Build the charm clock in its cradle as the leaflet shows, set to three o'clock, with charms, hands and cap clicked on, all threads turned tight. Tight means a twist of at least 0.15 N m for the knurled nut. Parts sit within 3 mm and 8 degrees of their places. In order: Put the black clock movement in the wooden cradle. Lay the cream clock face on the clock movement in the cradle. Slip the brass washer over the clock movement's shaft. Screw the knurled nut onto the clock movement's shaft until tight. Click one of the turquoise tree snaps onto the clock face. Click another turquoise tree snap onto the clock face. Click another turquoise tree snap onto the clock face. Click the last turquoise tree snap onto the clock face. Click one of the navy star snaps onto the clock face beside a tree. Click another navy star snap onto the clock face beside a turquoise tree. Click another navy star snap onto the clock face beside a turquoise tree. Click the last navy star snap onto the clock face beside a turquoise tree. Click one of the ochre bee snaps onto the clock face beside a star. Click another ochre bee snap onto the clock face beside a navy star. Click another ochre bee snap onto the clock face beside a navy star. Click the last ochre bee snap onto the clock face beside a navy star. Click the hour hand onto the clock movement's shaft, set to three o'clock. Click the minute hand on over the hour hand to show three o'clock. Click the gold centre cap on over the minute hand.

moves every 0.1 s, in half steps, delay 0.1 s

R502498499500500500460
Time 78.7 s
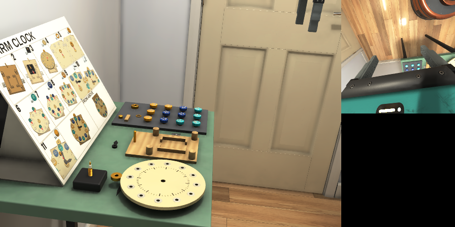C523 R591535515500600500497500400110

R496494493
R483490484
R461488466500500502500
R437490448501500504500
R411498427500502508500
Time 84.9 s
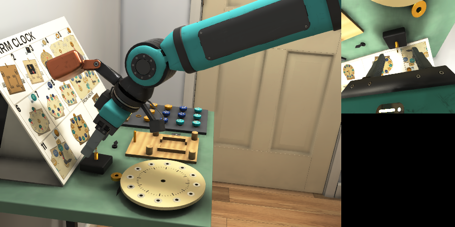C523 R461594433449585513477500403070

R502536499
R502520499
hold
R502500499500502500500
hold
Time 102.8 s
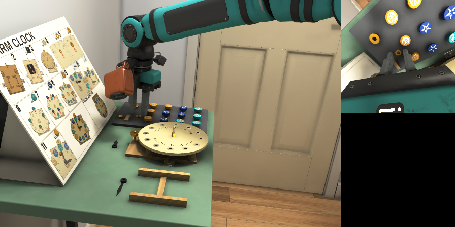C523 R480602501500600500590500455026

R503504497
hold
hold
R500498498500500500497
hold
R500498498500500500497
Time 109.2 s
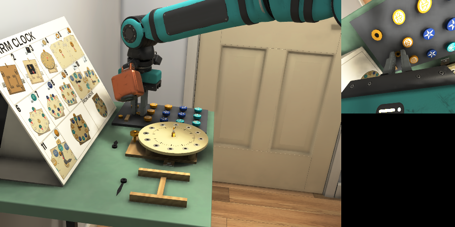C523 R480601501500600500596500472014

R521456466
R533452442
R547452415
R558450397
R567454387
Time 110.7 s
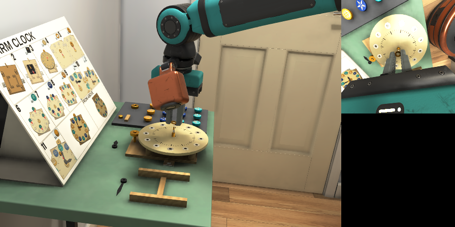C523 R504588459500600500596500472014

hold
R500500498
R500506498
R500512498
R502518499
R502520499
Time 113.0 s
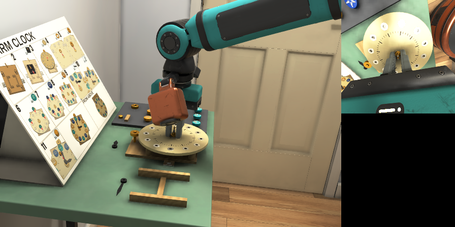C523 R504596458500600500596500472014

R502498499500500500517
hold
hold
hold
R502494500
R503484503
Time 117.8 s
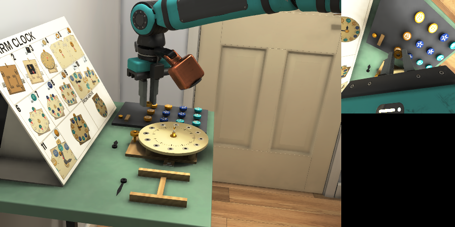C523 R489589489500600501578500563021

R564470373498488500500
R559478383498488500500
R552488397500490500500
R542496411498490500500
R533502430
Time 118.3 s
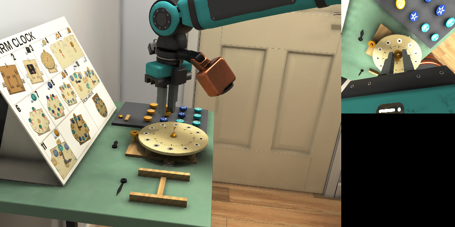C523 R501585465500600501572500569021

R525506448498496500500
R518506467
hold
hold
hold
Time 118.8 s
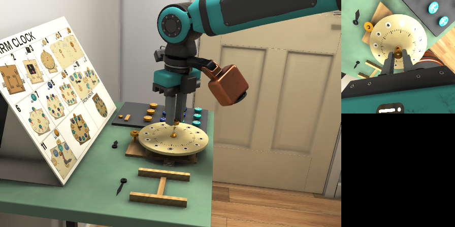C523 R504587459500600500571500571021

hold
R500502498
R500506498
R502514499
R502518499
R502520499
R500520498
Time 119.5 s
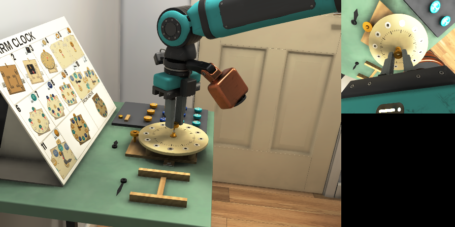C523 R504590459500600500571500571021

R500516498
R502512499
R502508499
R502504499
R500502498
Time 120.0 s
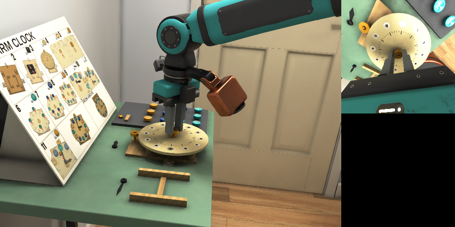C523 R504593459500600500571500571021

hold
hold
hold
R502500499
R502504499
hold
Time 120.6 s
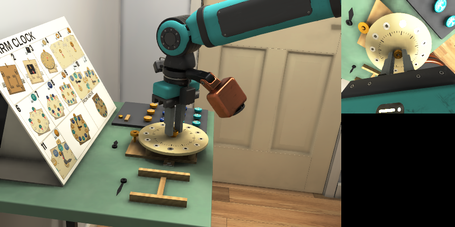C523 R504594459500600500571500571021

hold
hold
R500500498500544500500
R500500498500590500500
R500500498500628500500
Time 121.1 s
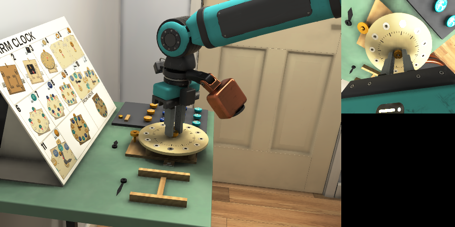C523 R504594459500600500578500562021

R502500499500636500500
R502500499500638500500
R502500499500638500500
R502500499501638502500
R500500498501638502500
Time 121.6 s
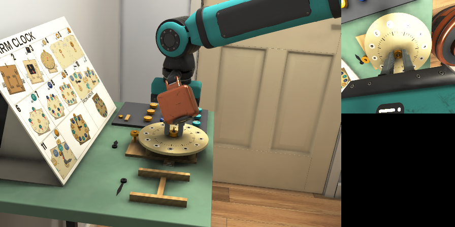C523 R504594459501600500595499467021

R500500498501638502500
R500500498500638502500
R502498499500638502500
R502498499501638502500
R502498499502636500500
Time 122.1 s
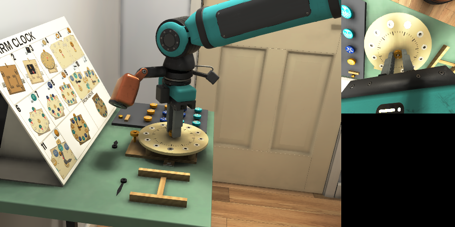C523 R504594458500600500521500402020

R502498499502636500500
R500498498502636500500
R500498498502638500500
R500498498502636500500
R502498499502636500500
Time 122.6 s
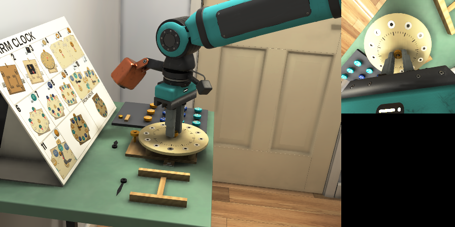C523 R504594458500600500428500431020

R502498499502636500500
R502498499502638500500
R502498499502638500500
R502498499502636500500
R500498498500636500500
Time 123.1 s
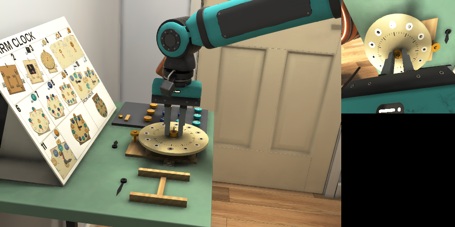C523 R504594458500600500403500525020

R500498498500636500500
R500500498500636500500
R500498498500636500500
R502498499500636500500
R502498499500638500500
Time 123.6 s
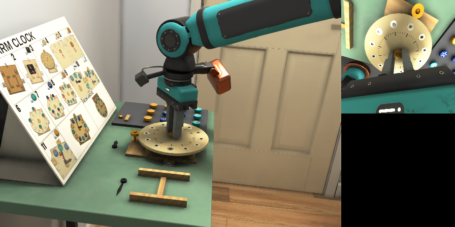C523 R504594458500600501470499595020

R502498499500616500500
R502498499500574500500
hold
hold
hold
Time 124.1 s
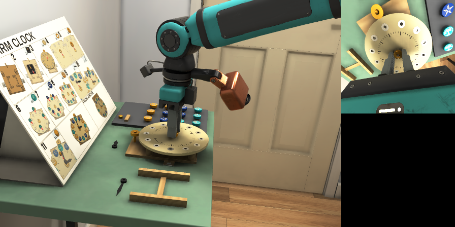C523 R504595458500600500532499595020

hold
R500498498500500500510
R500498498500500500508
hold
R502498499
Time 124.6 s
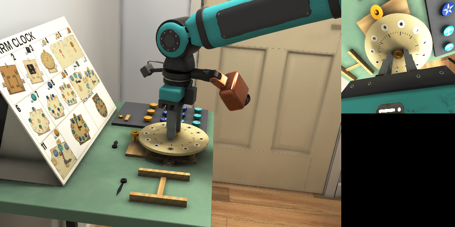C523 R504595458500600500532500595028

R502498499502480500500
R502498499500438500500
R500496498500396500500
R502496499500370500500
R502496499500364500500
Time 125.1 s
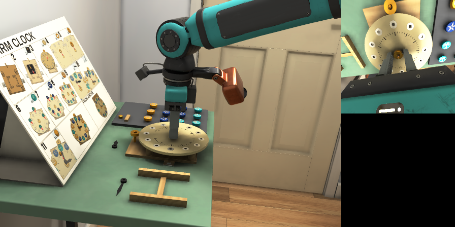C523 R504595458500600500484500599028

R502498499502362500500
R500498498502364500500
R500498498502364500500
R502496499500364500500
R502496499500362500500
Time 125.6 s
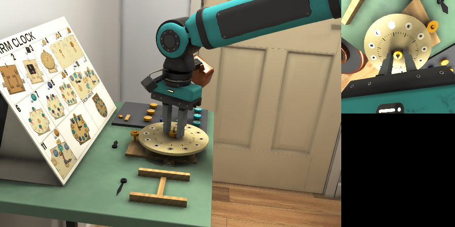C523 R504595458500600500408500538028

R502496499500362500500
R500498498502364500500
R500498498500364500500
R502498499500364500500
R502496499500364500500
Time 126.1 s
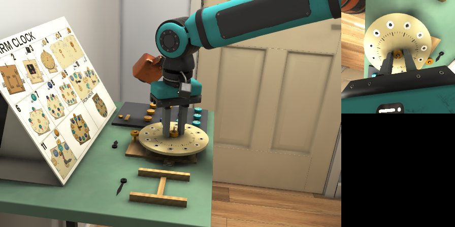C523 R504595458501600500419501441028

R502496499500364500500
R502496499500364500500
R502498499498362500500
R502498499498362500500
R502496499498364500500
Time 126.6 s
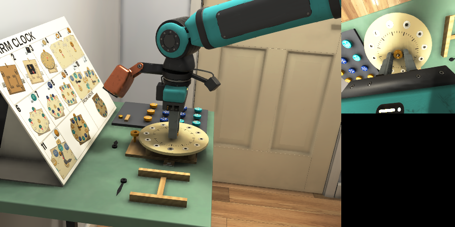C523 R504595458501600501508501400028

R500496498500364500500
R500496498500364500500
R500498498500364500500
R502498499499364498500
R502498499499364498500
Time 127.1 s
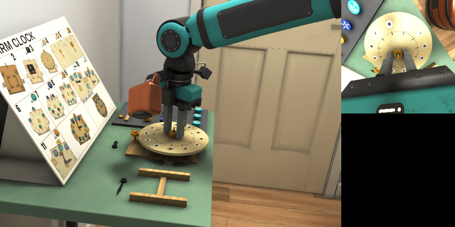C523 R504595458500600501589501454028

R502496499499362498500
R500496498500362500500
R500496498500364500500
R500498498500368498500
R502498499500400498500
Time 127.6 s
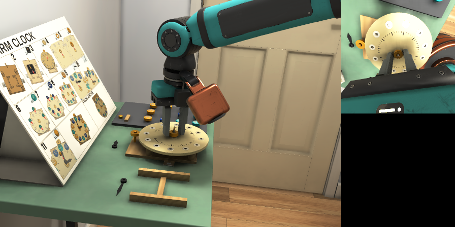C523 R504594458500600500586500551028

R502498499500444498500
hold
hold
hold
R500498498500500500472
hold
